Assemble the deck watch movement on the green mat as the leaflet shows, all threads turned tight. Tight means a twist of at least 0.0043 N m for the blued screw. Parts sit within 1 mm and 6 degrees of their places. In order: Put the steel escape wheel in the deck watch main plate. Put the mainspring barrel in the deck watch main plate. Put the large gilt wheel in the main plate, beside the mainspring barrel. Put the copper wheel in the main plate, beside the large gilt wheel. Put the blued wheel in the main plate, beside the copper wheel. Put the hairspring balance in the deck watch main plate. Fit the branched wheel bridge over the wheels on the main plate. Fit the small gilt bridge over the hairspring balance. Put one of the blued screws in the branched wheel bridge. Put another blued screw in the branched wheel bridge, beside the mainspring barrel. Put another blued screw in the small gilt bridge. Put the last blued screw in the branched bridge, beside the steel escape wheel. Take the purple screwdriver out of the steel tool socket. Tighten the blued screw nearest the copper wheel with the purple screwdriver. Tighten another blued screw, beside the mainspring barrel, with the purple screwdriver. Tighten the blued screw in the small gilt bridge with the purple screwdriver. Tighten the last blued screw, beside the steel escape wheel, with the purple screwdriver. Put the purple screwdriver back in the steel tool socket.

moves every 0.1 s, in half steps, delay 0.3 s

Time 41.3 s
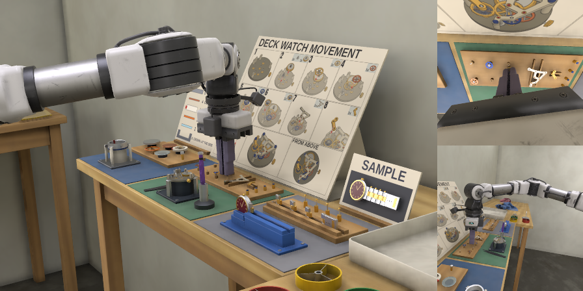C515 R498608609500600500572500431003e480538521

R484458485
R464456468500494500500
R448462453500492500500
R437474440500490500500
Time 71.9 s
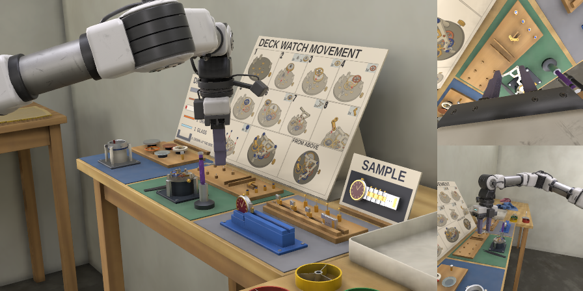C515 R492597593501600501496501400038e477524503

R474510491
R486508496
hold
hold
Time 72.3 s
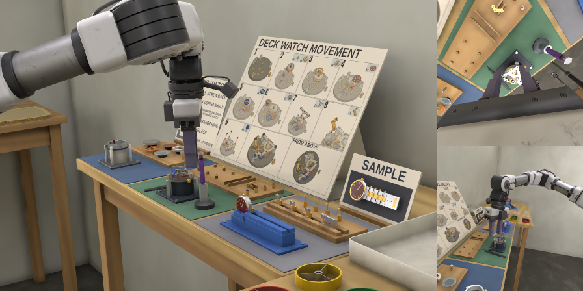C515 R480597590500600500497500400038e476522500

hold
R501500502
R501502502502500499500
hold
hold
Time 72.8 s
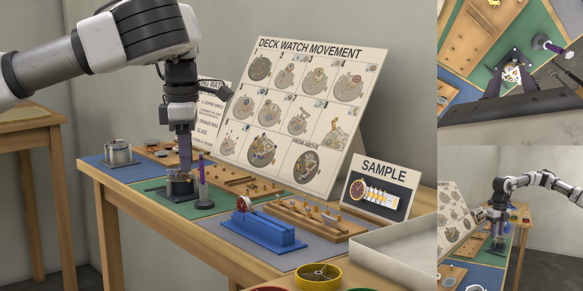C515 R479598589500600500497500400038e476522500

R500502500
R500506500
R500506500
R500504500
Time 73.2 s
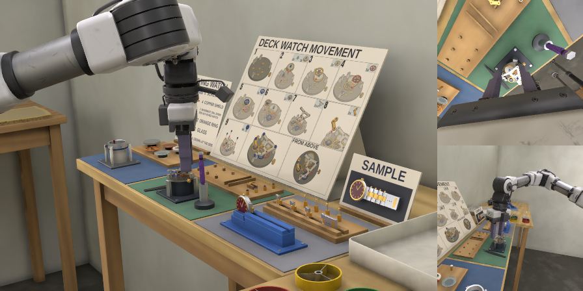C515 R479598589500600501497501400038e476522500

R500504500
R500504500
hold
R500502500
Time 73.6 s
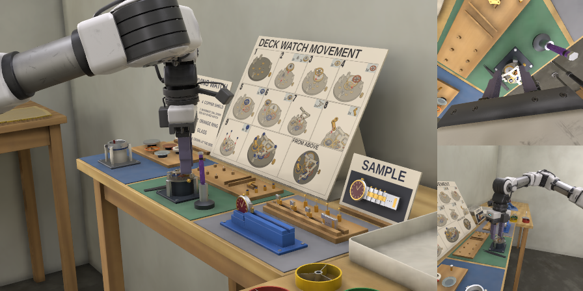C515 R479599589500600501497501400038e476523500

hold
hold
R500500500500500500510
R500500500500500500505
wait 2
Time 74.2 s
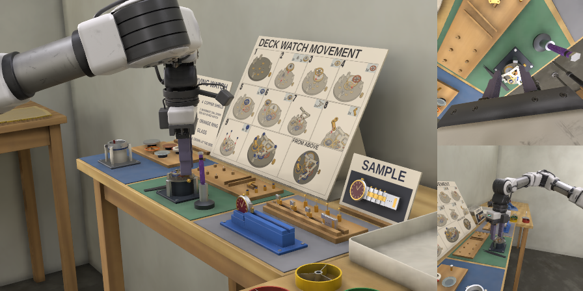C515 R479600589500600501497501400038e476523500

hold
hold
hold
hold
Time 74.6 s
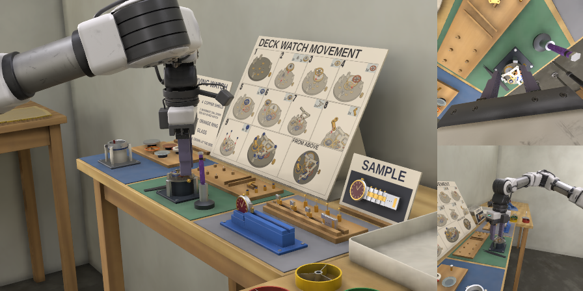C515 R479600589500600501497501400043e476523500

R500494500
R503486500500502500486
R516482500500512500500
R533484501500524500500
R545492500500532500500
R554498501500534500500
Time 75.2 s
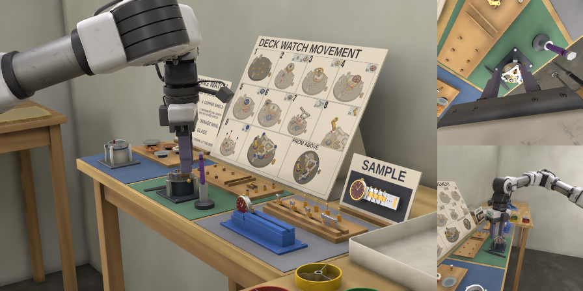C515 R481598589500600501494501400043e476522500

R559502501500534500500
R561504500500536500500
R560508498500536500500
R558514500502536499500
